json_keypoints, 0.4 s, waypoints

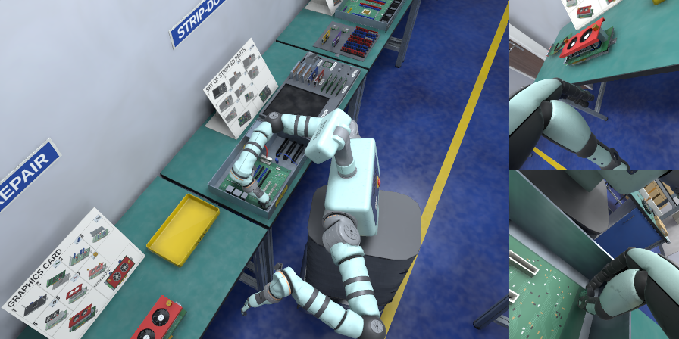R 403 47 29, -1 1 -100, -90 44 1, 2, tips 13 29 104, 13 50 104, 5 37 53. L 319 489 113, -1 0 -100, -87 -50 0, 81, tips 13 10 103, 18 -89 104, 3 -90 105. Base. Camera 143 913 1511, 19 -57 -80, -97 -23 -6
{"right": {"points": [404.1, 45.4, 148.9, 412.9, 41.8, 28.8, 393.1, 51.4, 29.1], "thumb": [12.5, 29.0, 103.9], "index": [13.2, 49.9, 104.5], "middle": [5.2, 37.3, 53.1]}, "left": {"points": [319.8, 488.6, 232.6, 275.6, 463.6, 112.8, 362.7, 514.0, 112.4], "thumb": [12.7, 10.3, 103.3], "index": [17.8, -89.1, 104.3], "middle": [3.4, -89.5, 105.2]}, "base": [0.0, 0.0, 0.000]}

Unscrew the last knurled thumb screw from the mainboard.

{"right": {"points": [402.3, 47.3, 149.6, 411.9, 43.3, 29.6, 392.5, 51.0, 29.6], "thumb": [11.8, 28.7, 104.0], "index": [13.3, 50.8, 104.4], "middle": [5.1, 37.4, 53.0]}, "left": {"points": [319.3, 488.9, 232.6, 275.2, 463.8, 112.8, 362.3, 514.2, 112.4]}}
